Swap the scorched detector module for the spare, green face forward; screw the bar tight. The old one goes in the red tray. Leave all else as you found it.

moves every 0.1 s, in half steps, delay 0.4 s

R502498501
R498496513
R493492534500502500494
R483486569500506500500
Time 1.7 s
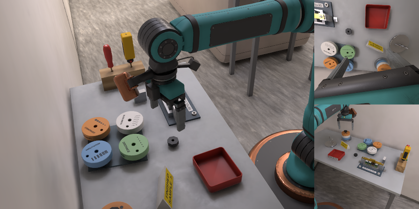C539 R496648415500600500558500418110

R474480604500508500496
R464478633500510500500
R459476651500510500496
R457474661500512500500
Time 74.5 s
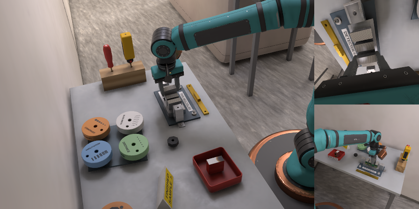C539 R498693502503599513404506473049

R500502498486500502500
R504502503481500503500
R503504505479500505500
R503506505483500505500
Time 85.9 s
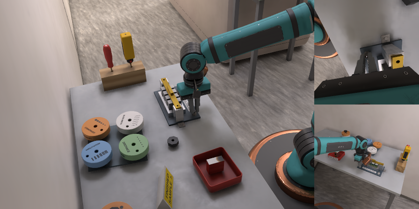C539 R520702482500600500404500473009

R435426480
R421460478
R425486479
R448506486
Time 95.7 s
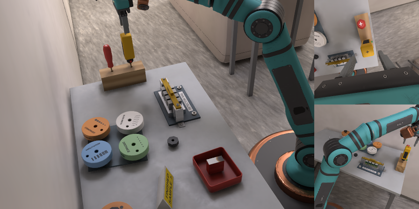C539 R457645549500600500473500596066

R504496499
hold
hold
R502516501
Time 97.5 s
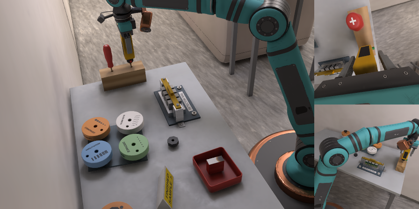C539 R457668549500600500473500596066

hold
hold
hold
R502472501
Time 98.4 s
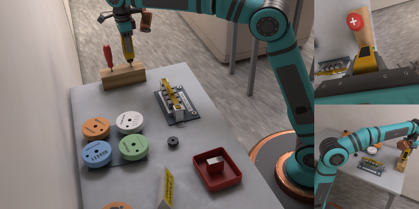C539 R457668549501600500473500596042

R590426499500456500500
R628454500500436500500
R660476498500418500500
R676486497500410500500
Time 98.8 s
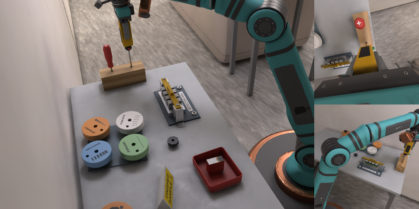C539 R458651549500600500470500595042

R683498498500406500500
R684508497500404500500
R684520498500404500500
R683530497500404500500
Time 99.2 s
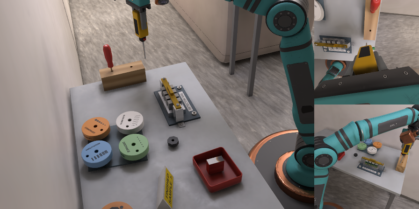C539 R480644549500600500435500576042

R681542498502404499500
R675552497502404499500
R659572496502410500500
R634594496502422500500
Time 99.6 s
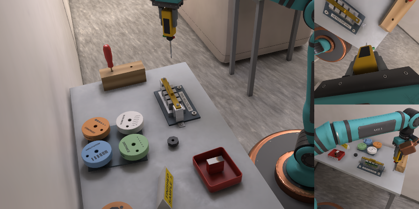C539 R509647549499600499406500534042

R590624495500446500500
R549650495
R517664496
R502662494
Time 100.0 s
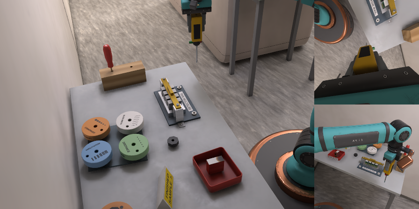C539 R531656549499600500400499491042

R495638495
R490606493
R483566493
R477536492
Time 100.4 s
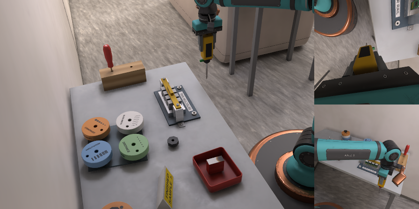C539 R539679548500600499404500474042

R473514492
R473502492
hold
R489496495
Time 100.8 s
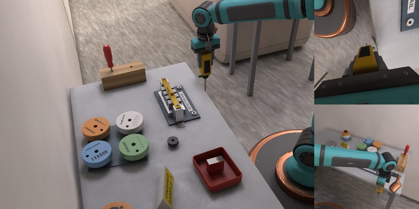C539 R537696547500600500404500473042

hold
hold
hold
R521494506
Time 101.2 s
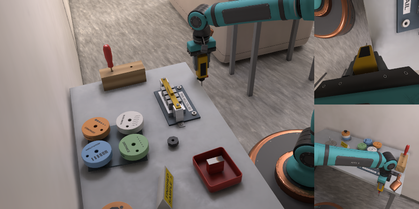C539 R533698546500600500404500473042

R537486510
R542462512
R537430508
R525392507
R519362505
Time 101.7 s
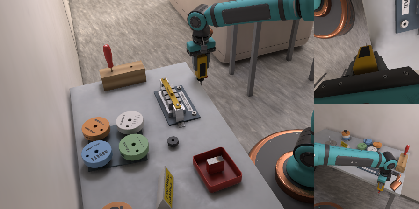C539 R533698546500600500404500473042

R512340501
R507332498
R483340485500506500500
R457354469500516500500
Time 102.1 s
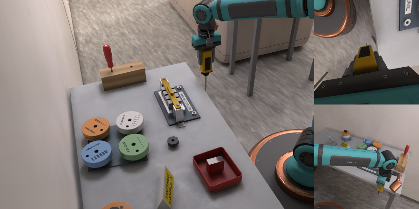C539 R538690548499600499404499473042

R424378451500526500500
R398398436500532500500
R379420424500536502500
R367440419500538502500
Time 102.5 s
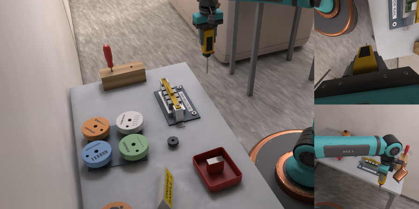C539 R538662547499600500403499475042

R360458415500538502500
R360474415500538500500
R370490420498536500500
R388504430498532500500
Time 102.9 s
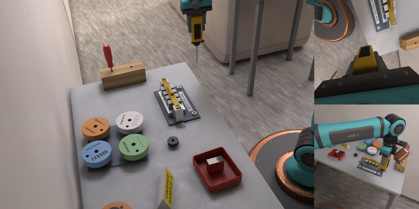C539 R525648539500600500401500489042

R420518450498524502500
R453526468
R479522483
hold
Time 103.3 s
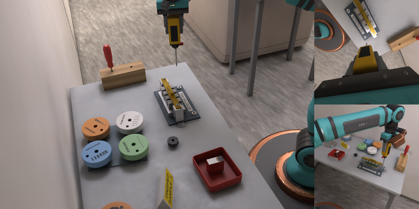C539 R504643527500600501400500509042

R499504496
hold
R502498500
hold
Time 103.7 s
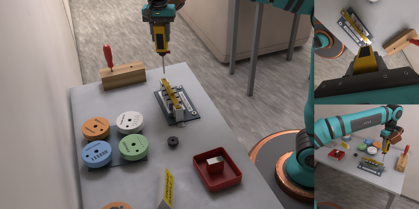C539 R493647520499600500402499520042

hold
R502502502
R502506502
R502512500
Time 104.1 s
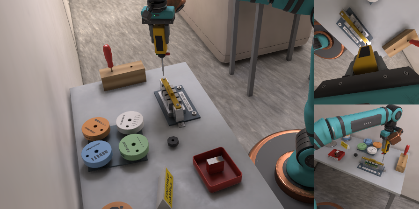C539 R493648520499600500402499520042

R502512500
R502514500
R502514500
R504514499
R502516500
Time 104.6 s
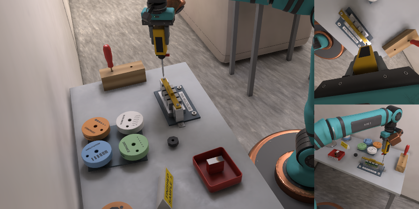C539 R492650520499600500402499520042

hold
R500510500
hold
hold
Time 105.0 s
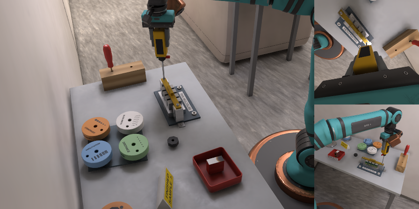C539 R493651520500600500402500520042

hold
hold
hold
hold
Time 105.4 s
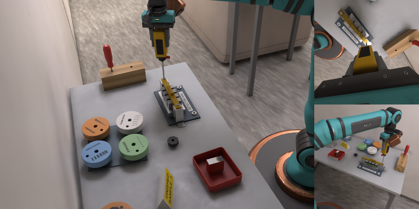C539 R493652520500600500402500520042

hold
hold
R502508500
hold
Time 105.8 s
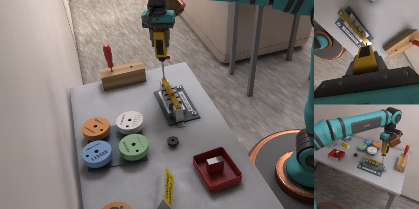C539 R493652520500600500402500520042

R502510500
hold
hold
hold
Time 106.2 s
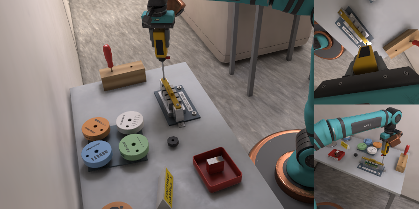C539 R493652520500600500402500520042

hold
hold
hold
R502508502
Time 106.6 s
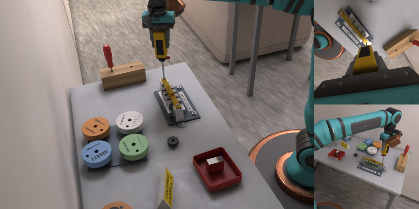C539 R493652520500600500402500520042

hold
R502510502
R500508500
R500508500
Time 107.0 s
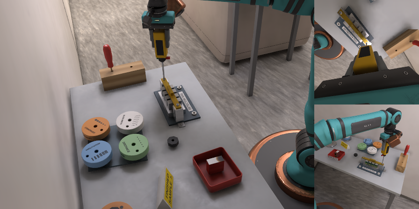C539 R493652520500600500402500520042

hold
hold
hold
hold
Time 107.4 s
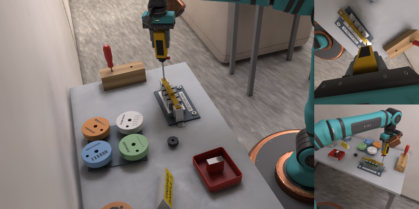C539 R493652520499600500402500519042

hold
R502510500
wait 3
R500502500500500500500
R500494500500498500500
R502486500
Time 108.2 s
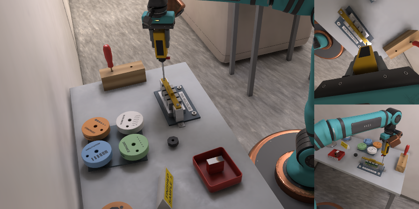C539 R493652520500600500402500518042

R502474500
R506454497
R508434488
R514432463500506502500
R522436431500512500500
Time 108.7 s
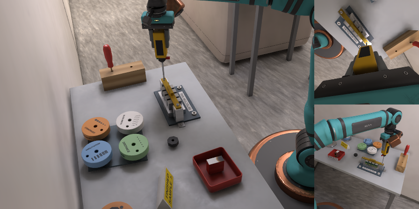C539 R492652520501600500402501518042

R533448392500520500500
R542462365500524500500
R546482347500526500500
R546502344500526500500
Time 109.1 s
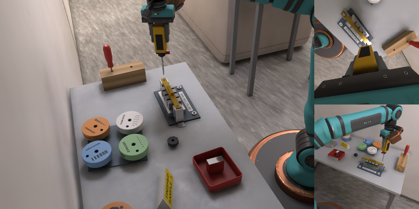C539 R493645519500600500402500518042

R543520358498524501500
R538534380498520501500
R528540418498514501500
R518542451
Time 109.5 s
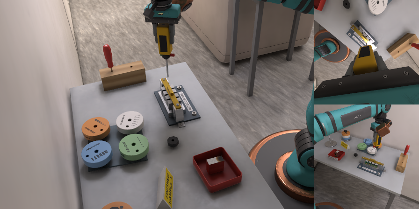C539 R498639500500600501404499529042

R510530478
hold
R503504497
hold
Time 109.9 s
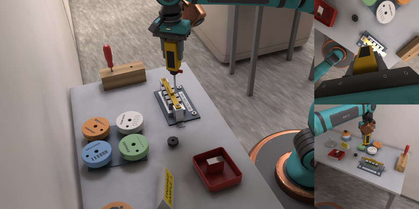C539 R504644480499600501409499541042

hold
hold
R502498499
R502504499
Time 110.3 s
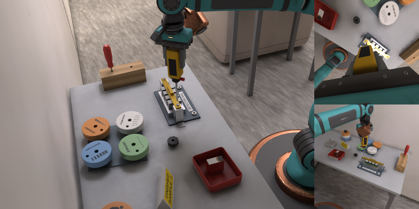C539 R504648478499600500409499542042

R502508499
R502512499
R504512500
R504514500
R504514500
R502514499
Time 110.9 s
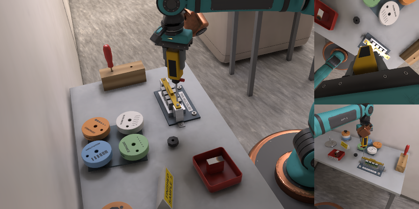C539 R504649478499600500409499541042

R502516499502500499500
R500514500
R500512500
R501510502
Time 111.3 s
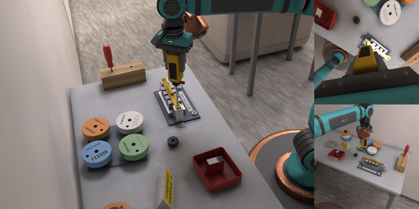C539 R504651478499600500409500541042

hold
hold
hold
hold
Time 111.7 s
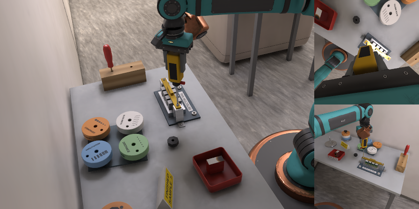C539 R504651477500600500409499541042

hold
hold
R503510501
hold
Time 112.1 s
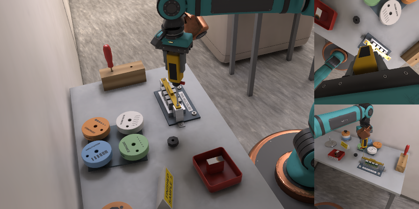C539 R504652478500600500409500541042

hold
hold
hold
hold
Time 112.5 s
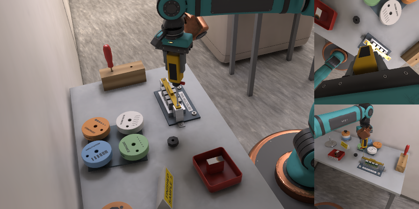C539 R504652478500600500409500541042

hold
R503508501
hold
R503508501
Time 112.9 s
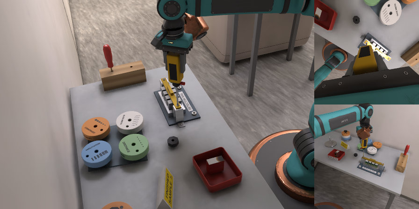C539 R504652478500600500409500541042

hold
R503508501
hold
R501510502
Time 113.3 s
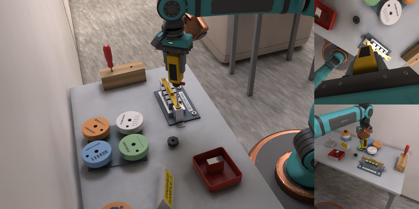C539 R504652478500600500409500541042

hold
hold
hold
hold
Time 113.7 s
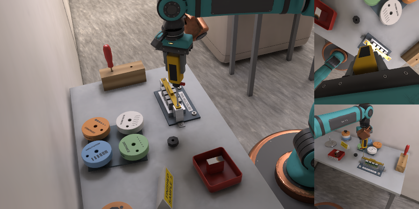C539 R504652478500600500409500541042

hold
hold
hold
hold
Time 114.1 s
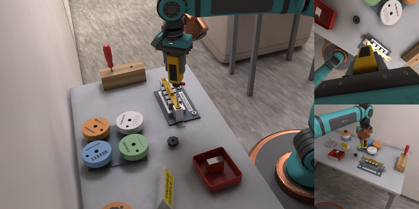C539 R504652478500600500409500541042

hold
R503500501500502500500
R503492501500500500500
R503482501
